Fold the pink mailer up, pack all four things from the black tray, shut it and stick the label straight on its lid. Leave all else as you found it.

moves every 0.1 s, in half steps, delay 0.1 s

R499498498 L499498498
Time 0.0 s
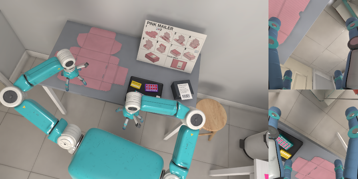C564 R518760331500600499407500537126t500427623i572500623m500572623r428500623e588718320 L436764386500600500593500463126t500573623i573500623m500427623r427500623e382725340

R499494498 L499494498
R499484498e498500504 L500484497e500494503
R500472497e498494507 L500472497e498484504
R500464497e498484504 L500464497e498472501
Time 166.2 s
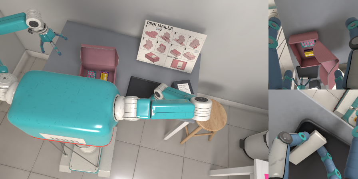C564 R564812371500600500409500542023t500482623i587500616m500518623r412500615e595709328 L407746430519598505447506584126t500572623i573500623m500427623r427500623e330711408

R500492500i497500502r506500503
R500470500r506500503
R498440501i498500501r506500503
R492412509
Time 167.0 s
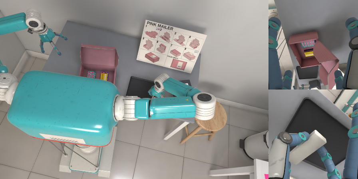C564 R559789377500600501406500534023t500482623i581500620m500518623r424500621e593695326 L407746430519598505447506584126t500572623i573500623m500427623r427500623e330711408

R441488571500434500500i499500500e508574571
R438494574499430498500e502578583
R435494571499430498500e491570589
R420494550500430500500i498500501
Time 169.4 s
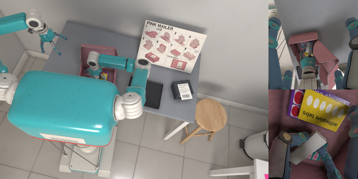C564 R464807414500600500454500411023t500482623i575500622m500518623r424500622e534746398 L407746430519598505447506584126t500572623i573500623m500427623r427500623e330711408

R502504499
hold
R502500499
Rt500509496i499500500m500488494
Rt500503499m500496499
Rt500499500i501500500m500501500
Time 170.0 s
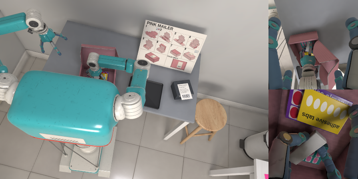C564 R464808413500600500454500411023t500482623i576500621m500518623r424500622e534747398 L407746430519598505447506584126t500572623i573500623m500427623r427500623e330711408

Rt500498500i500500501m500502500
Rt500497500m500503500
Rt500496500i499500500m500504500
Rt500496500i505500497m500504500r490500494
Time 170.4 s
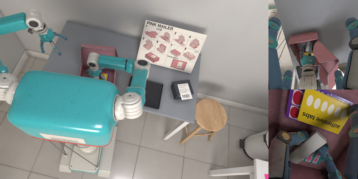C564 R464808414500600500454500411028t500480623i577500621m500521623r424500622e534747398 L407746430519598505447506584126t500572623i573500623m500427623r427500623e330711408

Ri513500492r488500493
Ri513500492r488500493
Ri514500490r489500493
Ri511500492r491500493
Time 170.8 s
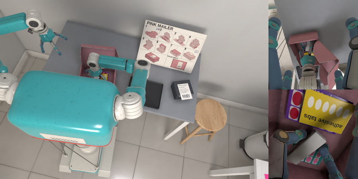C564 R464808413500600500454500411035t500476623i586500616m500524623r414500616e534747397 L407746430519598505447506584126t500572623i573500623m500427623r427500623e330711408

R499494498i507500495r493500494
hold
Rr498500498
R500490500r498500498
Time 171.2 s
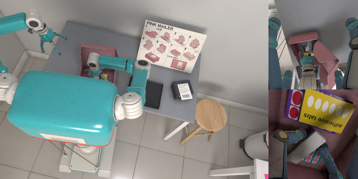C564 R464808413499600500454500411036t500476623i597500608m500525623r408500612e534747397 L407746430519598505447506584126t500572623i573500623m500427623r427500623e330711408

R500464500r496500496
R499432496
R499408486
R504402472
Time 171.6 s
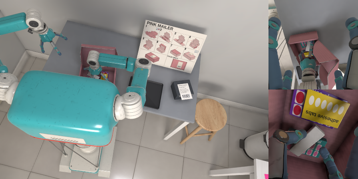C564 R464801413499600500454500411036t500476623i596500609m500525623r408500612e535744399 L407746430519598505447506584126t500572623i573500623m500427623r427500623e330711408

R536432455
R570468443
R589486441
R592488449
